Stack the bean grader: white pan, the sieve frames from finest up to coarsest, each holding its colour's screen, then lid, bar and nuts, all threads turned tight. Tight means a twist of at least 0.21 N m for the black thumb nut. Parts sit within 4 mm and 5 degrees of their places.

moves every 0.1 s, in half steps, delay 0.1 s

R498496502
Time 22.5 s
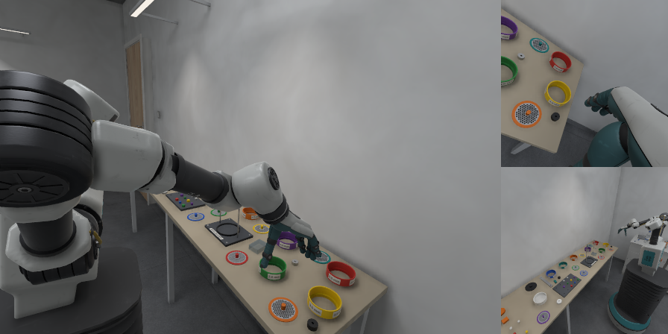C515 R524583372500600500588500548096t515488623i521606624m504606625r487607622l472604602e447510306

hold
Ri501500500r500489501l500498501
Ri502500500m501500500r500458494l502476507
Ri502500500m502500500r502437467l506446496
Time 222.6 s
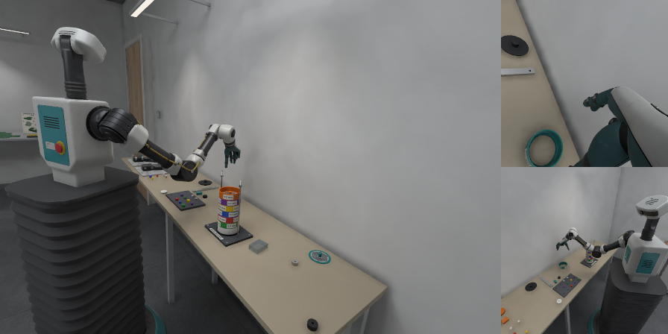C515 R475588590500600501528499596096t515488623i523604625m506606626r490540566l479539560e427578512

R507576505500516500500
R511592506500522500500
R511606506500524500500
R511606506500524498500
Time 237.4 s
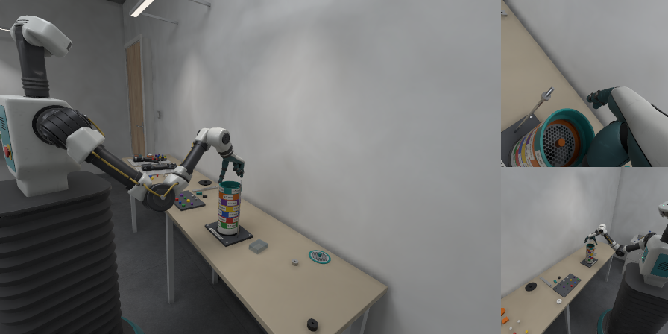C515 R483581508502600501557499582096t516485621i523603624m505603625r490541561l478540555e424582443

R539484439500520502500t500512502i500487500m501488500
R534486444500518502500i500489500m500488500r500500501
R524488461500512502500i500489500m500488500
R511492481500506500500t500502498i500488500m500488500
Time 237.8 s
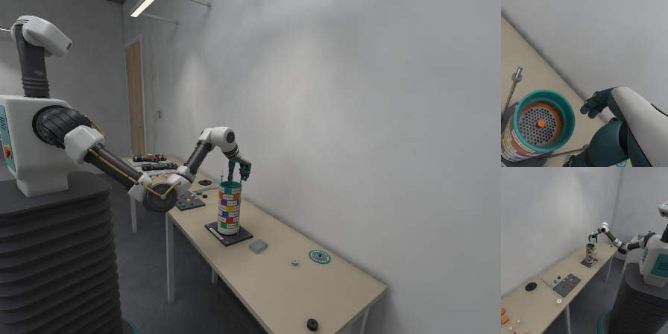C515 R491579496500600500566500575067t515504626i524585625m506586625r490540566l478539560e429578433

Rt500507499i500488500m500488500
Rt500510500i500489500m500488500
Rt500511500i500495500m500495500
Rt500511500i500496500m500496500
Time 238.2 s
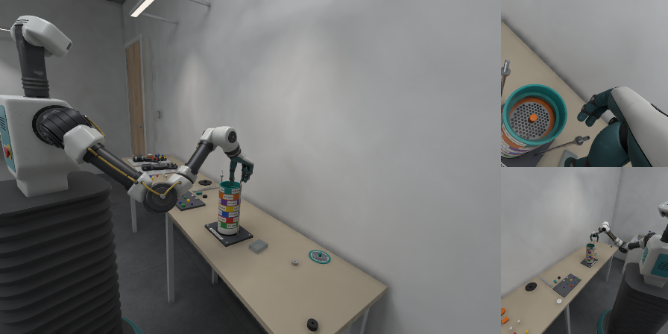C515 R492579495500600500568500574045t515511625i524571626m506571625r490540566l478539560e429577432

Rt500511500m500498500
Rt500502500i500497500
Rt500501500i500499500 B500499500
Rt500505499i500498499m500497499 B501495500
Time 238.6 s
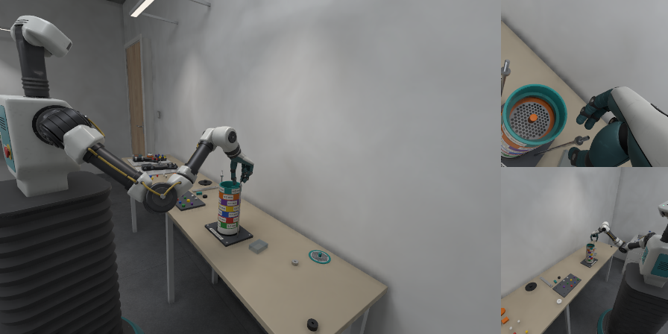C515 R492579495500600500568500574033t515520625i524568626m506569625r490540566l478539560e430577432

Rt501515497i499495498m500494498r500500498l501500498 B503487500
Rt500501500i500501500m500499500r500499500l501500500 B504478500
Rt500499501m500502501r500500501 B506470500
Rt499496501r500500501l500500501 B508464500
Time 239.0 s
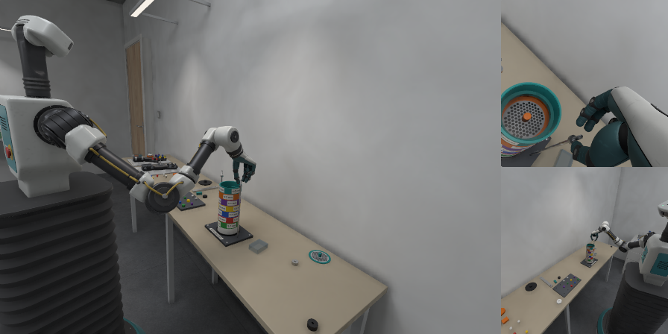C515 R496578493501600500568499574021t516529623i523565624m506565624r490540565l479539559e434577429

B509457500
R498496502m500501500 B510452500
B511448500
B511446500
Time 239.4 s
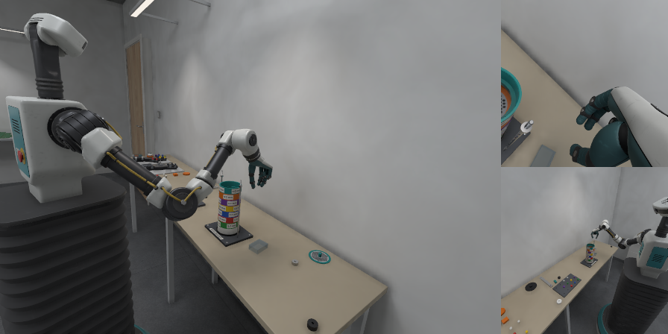C515 R513579484500600500568500574028t515525624i523568625m506568625r490540566l479539560e451577421

B511444500
B511443500
B512443500
B511446500
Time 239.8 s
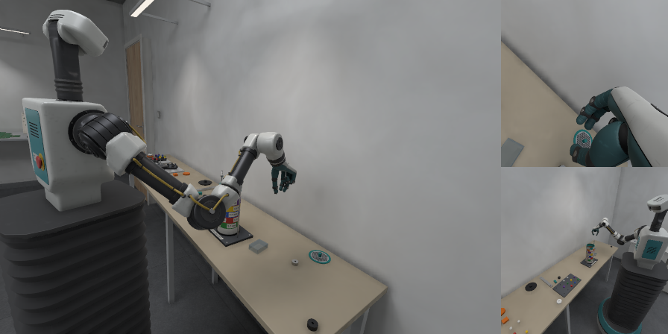C515 R535579473500600500568500574028t515526624i523568625m506568625r490540566l479539560e473577410

B511449500
B510453501
B509458501
B507465500
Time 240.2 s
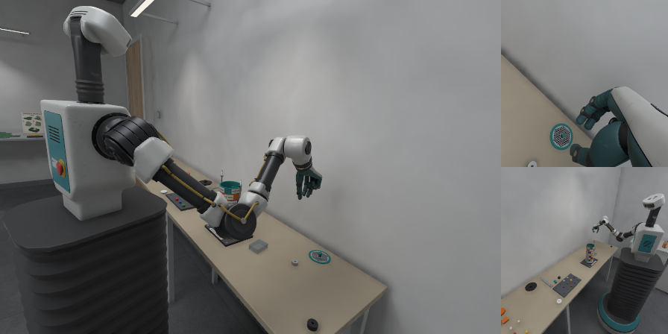C515 R558579462500600500568500574028t515526624i523568625m506568625r490540566l479539560e497577399

B506472499
B504479500
B502487500
hold
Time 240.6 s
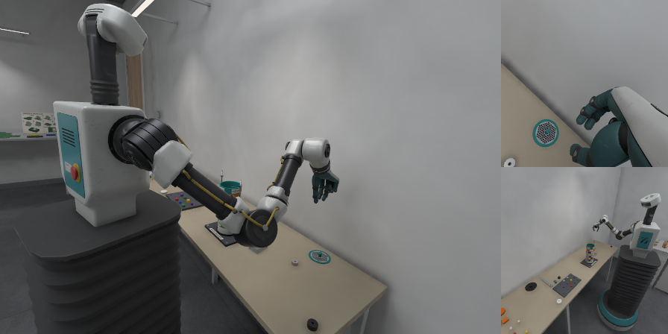C515 R568579457500600500568500574028t515526624i523568625m506568625r490540566l479539560e505578395

hold
hold
hold
hold
